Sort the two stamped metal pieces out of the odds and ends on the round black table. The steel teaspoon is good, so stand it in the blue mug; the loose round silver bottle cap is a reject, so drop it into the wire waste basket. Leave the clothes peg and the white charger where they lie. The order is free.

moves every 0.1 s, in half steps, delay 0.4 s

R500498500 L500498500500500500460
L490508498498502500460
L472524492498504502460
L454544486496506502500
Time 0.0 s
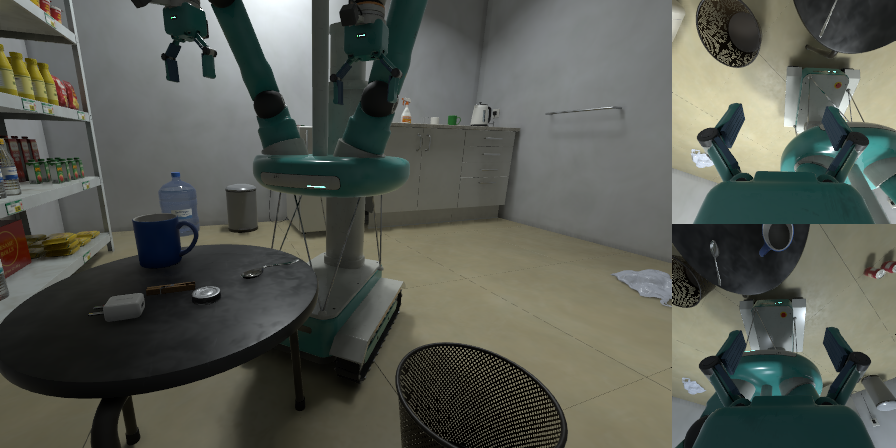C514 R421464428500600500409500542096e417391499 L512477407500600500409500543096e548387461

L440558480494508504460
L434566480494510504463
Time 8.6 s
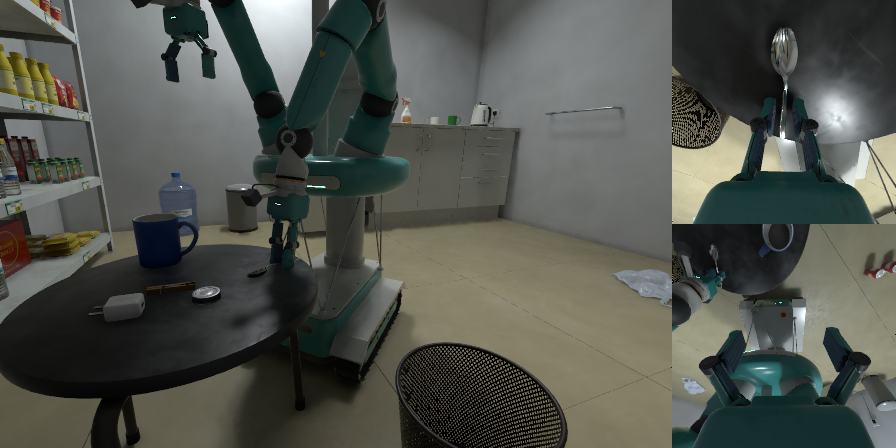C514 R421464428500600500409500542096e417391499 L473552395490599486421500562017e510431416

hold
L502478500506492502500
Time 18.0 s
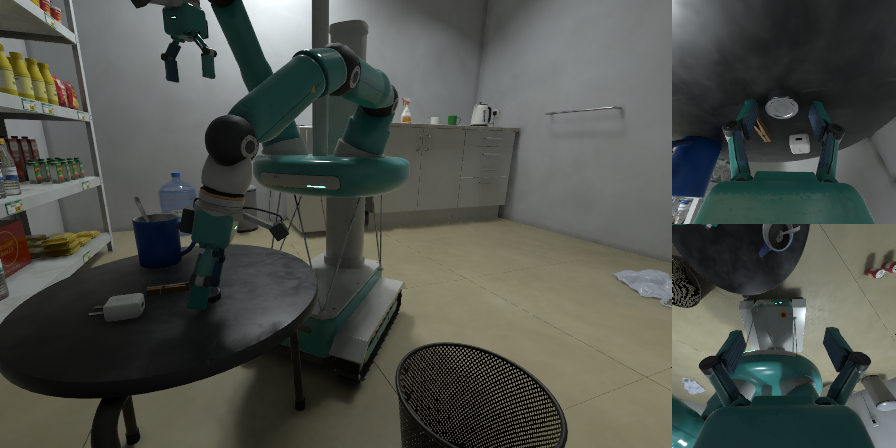C514 R421464428500600500409500542096e417391499 L448552360476597497512500401066e498461414

L500496500500500500490
L500498500500500500490
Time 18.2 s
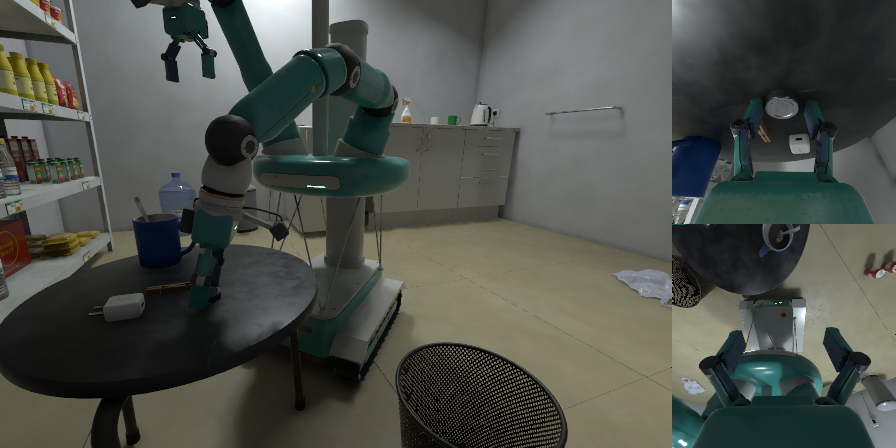C514 R421464428500600500409500542096e417391499 L448552360476597497512500401048e498461414

hold
hold
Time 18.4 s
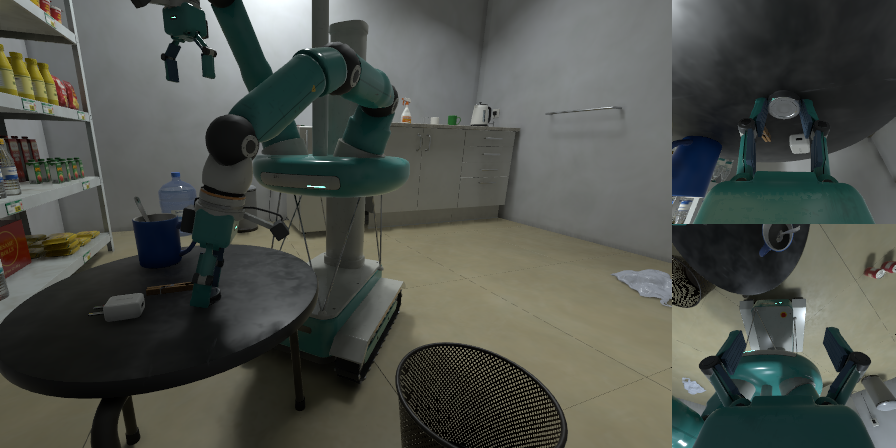C514 R421464428500600500409500542096e417391499 L449552360476597497512500401042e499461413

L500496502
hold
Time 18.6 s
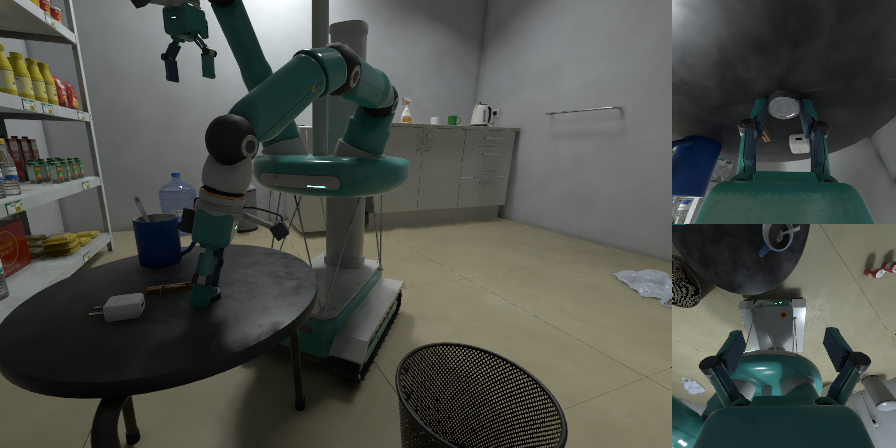C514 R421464428500600500409500542096e417391499 L449552360476597497512500401042e498461413

hold
hold
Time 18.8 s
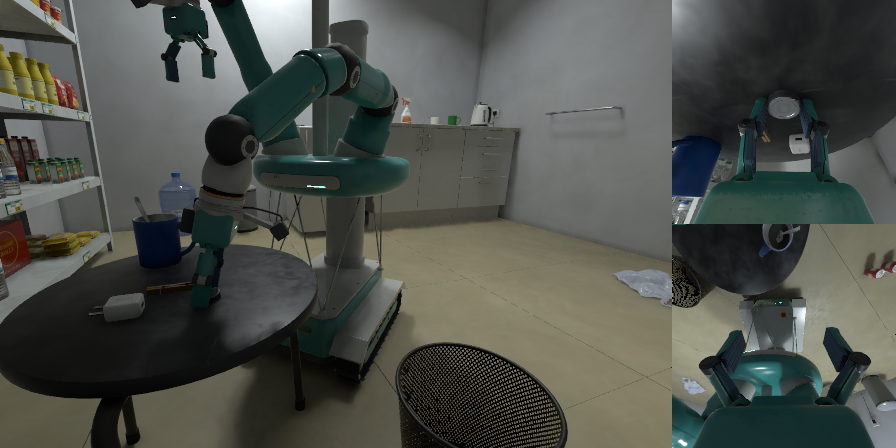C514 R421464428500600500409500542096e417391499 L448552360476597497512500401042e498461414

L504470500
L512442500500498500500
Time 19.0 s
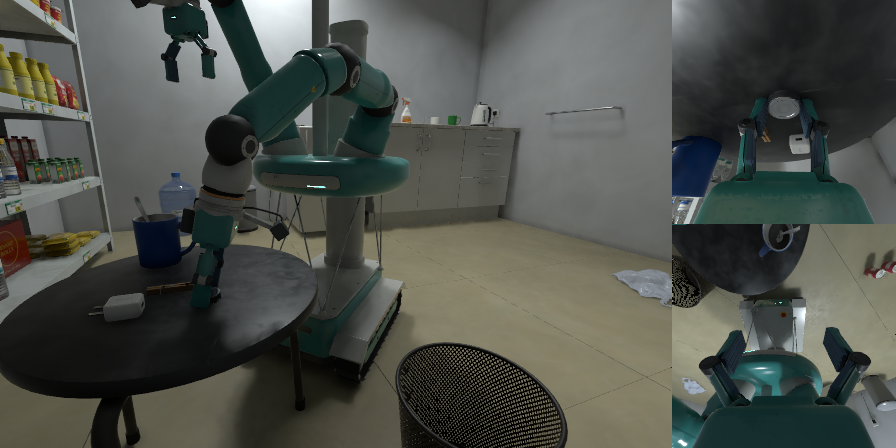C514 R421464428500600500409500542096e417391499 L448552360476597497512500401042e498461413

L540434504500492498500
L572448508502486496500
L596470508504482496500
